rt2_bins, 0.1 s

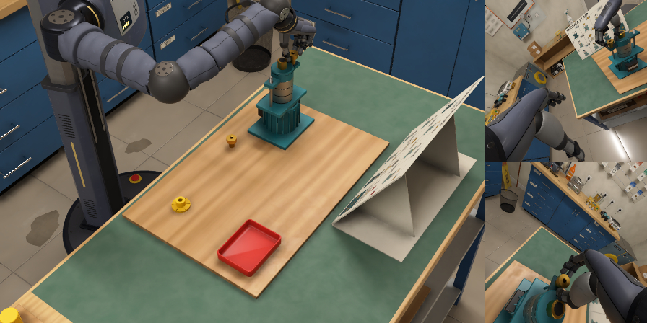R 580 17 237, 0 0 -100, 37 93 0, 27, tips 15 25 124, 24 67 125, 6 67 125, -10 42 56, -22 42 51. L 392 327 331, 0 0 -100, -99 17 0, 96, tips 15 12 123, 21 -106 124, 4 -106 125, -13 -107 122, -28 -104 102. Base. Camera 908 -1399 1261, -23 68 -70, 96 29 -3

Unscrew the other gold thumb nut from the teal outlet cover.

0 128 128 128 129 129 92 179 128 128 128 128 129 128 128 129 128 128 128 129 128 128 128 128 128 128 128 128 128 0 128 128 128 128 128 128 128 128 128 128 128 128 128 128 128 128 128 128
